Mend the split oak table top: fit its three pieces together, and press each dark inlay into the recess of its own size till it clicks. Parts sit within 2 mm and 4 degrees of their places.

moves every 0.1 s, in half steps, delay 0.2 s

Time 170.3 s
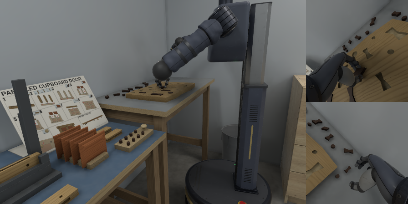C516 R527543650500600500404500530050t515514624i523580625m506579625r490540566l479539560e628482663 L514566568496600503585505448020t515471624i524436625m507436625r490457556l478458551e511529478

hold
hold
L502498499t503489497i499506498
L502494499
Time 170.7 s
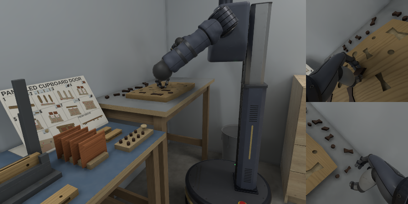C516 R527543650500600500404500530050t515514624i523580625m506579625r490540566l479539560e628482663 L514566568496600503586505449020t515471624i524436625m507436625r490457556l478458551e511530478

L500488500
L500486500
L500490500
hold
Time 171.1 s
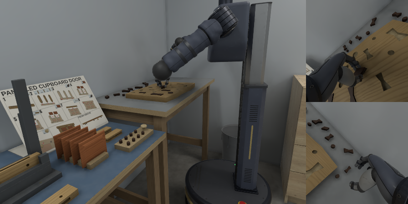C516 R527543650500600500404500530050t515514624i523580625m506579625r490540566l479539560e628482663 L515564568496600503586505449020t517471624i524436625m507436625r490457556l478458551e511529478

hold
Lt500489497m499505499
L500500500500502500500
L501504497500506500500
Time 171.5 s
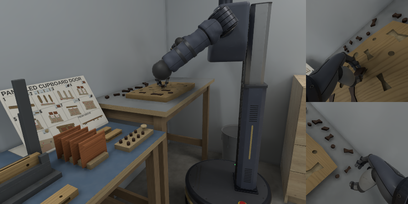C516 R527543650500600500404500530050t515514624i523580625m506579625r490540566l479539560e628482663 L515563568496600503586505449020t517471624i524436625m507436625r490457556l478458551e510529478

L501510497500510500500
L499512498
L499510498500502500500
L500508500e497496499
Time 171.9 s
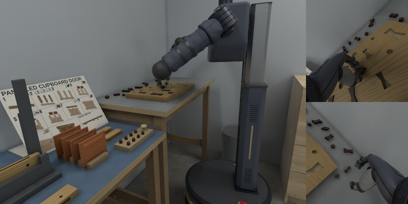C516 R527543650500600500404500530050t515514624i523580625m506579625r490540566l479539560e628482663 L515565568496600503583505445020t516471624i524436625m506437626r490457556l478458551e510529477

L500506500
hold
hold
L500498500
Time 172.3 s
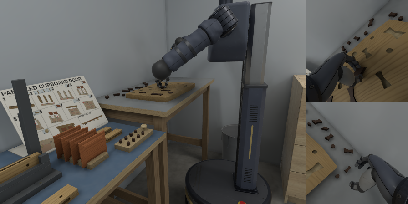C516 R528543650500600500404500530050t515514624i523580625m506579625r490540566l479539560e628482663 L514566568496600503583505445020t516471624i524436625m506436626r490457556l478458551e510528476

L500494500
L500488500
L500484500
hold
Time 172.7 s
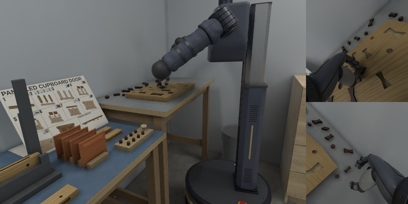C516 R527543650500600500404500530050t515514624i523580625m506579625r490540566l479539560e628482663 L514565568496600503583505445020t516471624i524436625m506436626r490457556l478458551e510528477

hold
hold
L501504502t500489497
L501510504
L499512503
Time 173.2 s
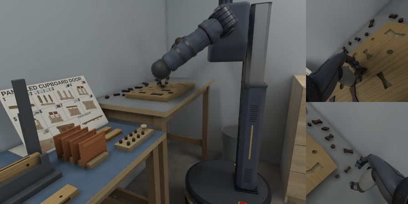C516 R527543650500600500404500530050t515514624i523580625m506579625r490540566l479539560e628482663 L514563568496600503583505445020t516471624i524436625m506436626r490457556l478458551e509528477

L500510500
L499508498
L500506500
hold
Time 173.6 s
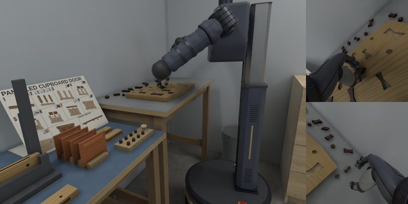C516 R527543650500600500404500530050t515514624i523580625m506579625r490540566l479539560e628482663 L514565569496600503583505445020t515471624i524436625m506436626r490457556l478458551e510528477

hold
L500500500t500492498i499505498m500504498
Lt500497500i500502500m500501500
L500498500t500501500i500499500m500499500
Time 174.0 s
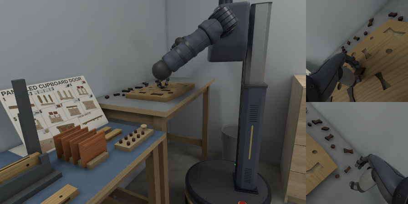C516 R527543650500600500404500530050t515514624i523580625m506579625r490540566l479539560e628482663 L514566569496600503583505445020t515471624i524436625m506436626r490457556l478458551e510529477

L500494500t500502500i500498500m500498500
L496482501501500502500t500503500i500497500m500497500
L494472502502500503500t500504500i500496500m500496500
L496478501t500504500i500495500m500494500r500500503l501502502
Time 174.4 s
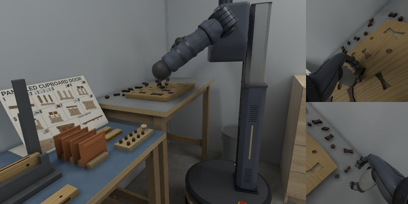C516 R527543650500600500404500530050t515514624i523580625m506579625r490540566l479539560e628482663 L514565569496600503583505445023t515473624i524435625m506435626r490457556l478458551e510529477

Lt500503500i500496500r500501504l501503503
Lt500502500r500502507l500502505
Lr500501504
Lr500500503l500500502
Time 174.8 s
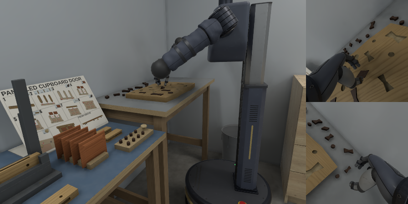C516 R527543650500600500404500530050t515514624i523580625m506579625r490540566l479539560e628482663 L513561569494600504583507445033t515477624i524429625m506429626r490458559l479460553e509527478

L500494500r500500502l501500502
L500486500r500500502
L500482500r500500502l501500502
L500484500
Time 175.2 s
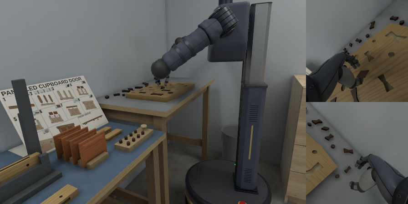C516 R527543650500600500404500530050t515514624i523580625m506579625r490540566l479539560e628482663 L513561569494600504583507445035t515478624i524428625m506428626r490459563l478461557e509527478

Lr500501501l500500501
Lr500501501l500500501
hold
hold
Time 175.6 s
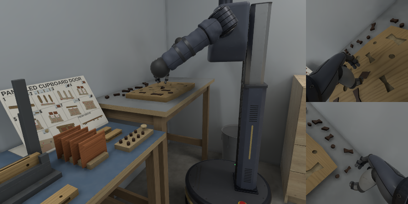C516 R527543650500600500404500530050t515514624i523580625m506579625r490540566l479539560e628482663 L514558569494600504583507445035t515478624i524428625m506428626r490459565l479461559e509526478

Lt505499501i500495500m501499500
Lt529485498i501477499m501488502r500501505l500500501
Lt548464485i502454491m500458501r498491535l500500514
Lt545446468i502446481m499439490r493448553l492478540
Lt518439457i501459478m498443480r492404529l483435536
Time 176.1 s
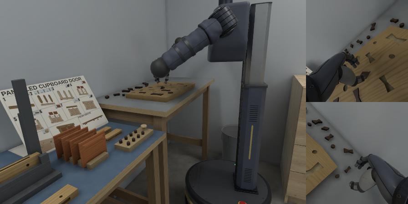C516 R527543650500600500404500530050t515514624i523580625m506579625r490540566l479539560e628482663 L513558569494600504583507445039t534470624i525413625m507420628r490461570l479461561e509526478

Lt491450462i500478484m498462477r495413499l478420508
Lt489474479i500491492r500453482l488442485
Lt493493496i499500501m499495495l497479486
Lt500509507i494522517m499520514r500505503
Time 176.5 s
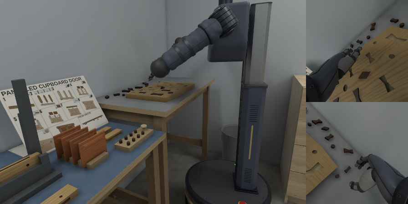C516 R527543650500600500404500530050t515514624i523580625m506579625r490540566l479539560e628482663 L513558569494600504583507445029t564401576i526362603m505352607r482367609l459390597e509526478

Lt494522514i491555527m499569519r502543516l503520513
Lt482535511i493577519m501598486r505585497l512561510
Lt469542501i498566505m503578457r506583460l517576480
Lt472535493i501536497m502535457r505548451l513553459
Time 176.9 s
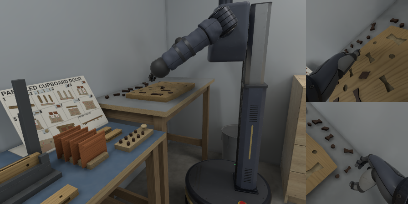C516 R527543650500600500404500530050t515514624i523580625m506579625r490540566l479539560e628482663 L513558569494600504583507445000t556413587i518399625m503400626r484392618l461394598e509526478

Lt482522493m501507480l508518467
Lt491507495i500504499m500502493l503502488
Lt495502497i500503499m500500495r500500494l501500495
L488504500498500497500t497502498i500503499
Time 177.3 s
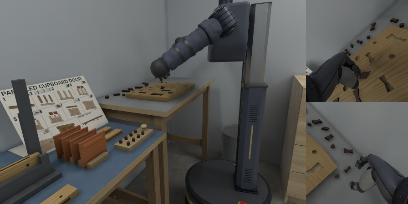C516 R527543650500600500404500530050t515514624i523580625m506579625r490540566l479539560e628482663 L513558569494600504583507445000t525454583i518448626m506456579r490460571l477461564e509526478

L465514501495500492500l500500497e492488496
L461524502493500490500e493490493
L479530502e501502494
L497528499
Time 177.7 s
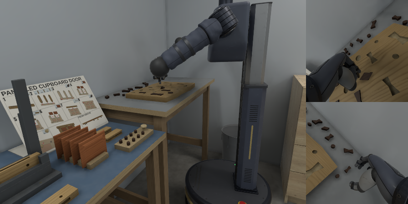C516 R528543650500600500404500530050t515514624i523580625m506579625r490540566l479539560e628482663 L509560569498600501583502445000t521455580i517452625m506456575r490460566l478461560e508525478

L503522498
L506514501
L508506502
L510500501
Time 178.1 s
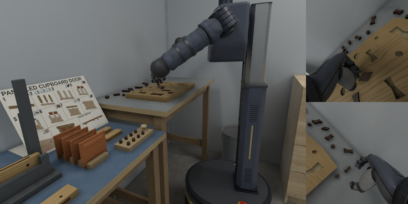C516 R527543650500600500404500530050t515514624i523580625m506579625r490540566l479539560e628482663 L508566569500600500583500445000t521456580i518452625m506456575r490460566l477462560e508526477

L509500499
L509500499
L507500500i500501500
L506500501
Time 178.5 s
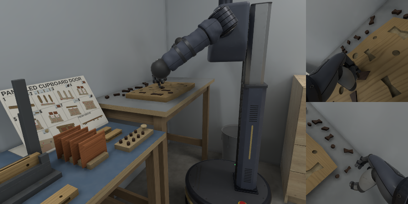C516 R527543650500600500404500530050t515514624i523580625m506579625r490540566l479539560e628482663 L510566569500600500583500445000t521456580i517452625m506456575r490460566l477462560e509527477

hold
L500500500
L494498499
L492488498i500502499
L494476499i500502499
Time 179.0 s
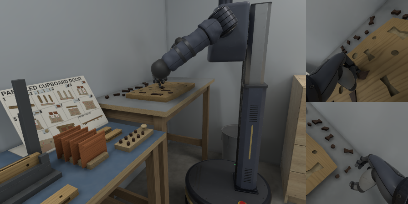C516 R527543650500600500404500530050t515514624i523580625m506579625r490540566l479539560e628482663 L510566569500600500583500445000t521456580i517451625m506456575r490460566l477462560e509527477

L497470499i500499500
L500470500
L500476500i500498501
L500488500
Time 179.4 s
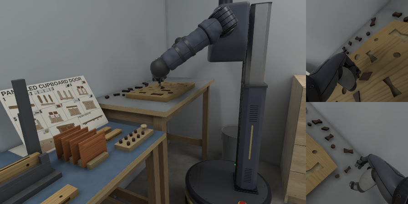C516 R527543650500600500404500530050t515514624i523580625m506579625r490540566l479539560e628482663 L509562569500600500583500445000t521456580i518455624m506456575r490460566l477462560e508526478

L500496500
Li499499500
hold
L496512498
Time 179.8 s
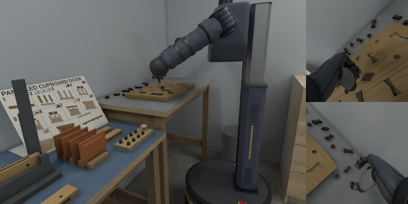C516 R527543650500600500404500530050t515514624i523580625m506579625r490540566l479539560e628482663 L509558569500600500583500445000t521456580i518453624m506456575r490460566l477462560e508525478

L492532496e502504489
L492540496i500498501
L496530498
L502518499
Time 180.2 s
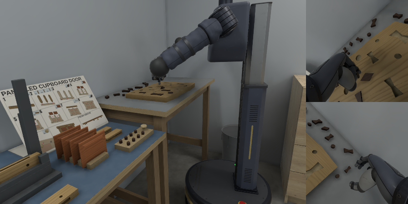C516 R527543650500600500404500530050t515514624i523580625m506579625r490540566l479539560e628482663 L508562569500600500583500445000t521456580i518454624m506456575r490460566l477462560e508525477

L507508500
L511502498
L511500498
L506500498
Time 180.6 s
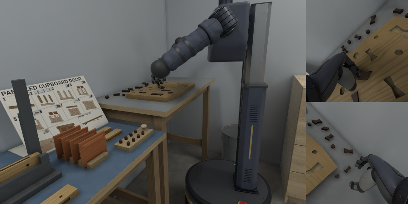C516 R527543650500600500404500530050t515514624i523580625m506579625r490540566l479539560e628482663 L508566569500600500583500445000t521456580i518453624m506456575r490460566l477462560e509527476

L504500502
L504500502
L504500499
L503500498i500501500
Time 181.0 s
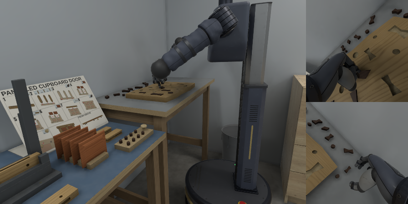C516 R527543650500600500404500530050t515514624i523580625m506579625r490540566l479539560e628482663 L510566568500600500583500445000t521456580i517451625m506456575r490460566l477462560e509527476

hold
Li500503499
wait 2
L503500493i500504499
L504502492
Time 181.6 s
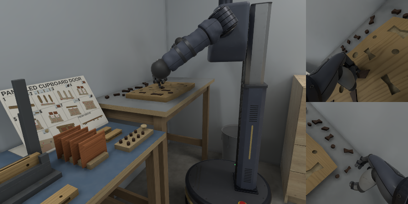C516 R527543650500600500404500530050t515514624i523580625m506579625r490540566l479539560e628482663 L510566568500600500583500445000t521456580i517450625m506456575r490460566l477462560e509527476

L507502503
L508502512
L507500503i500505498
L506500491
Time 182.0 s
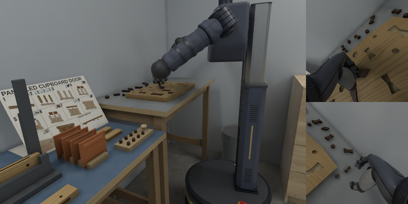C516 R527543650500600500404500530050t515514624i523580625m506579625r490540566l479539560e628482663 L510566568500600500583500445000t521456580i517450625m506456575r490460566l477462560e509528476

L505502497i500504499
L504502507i500503499
Li500504499
L504500499
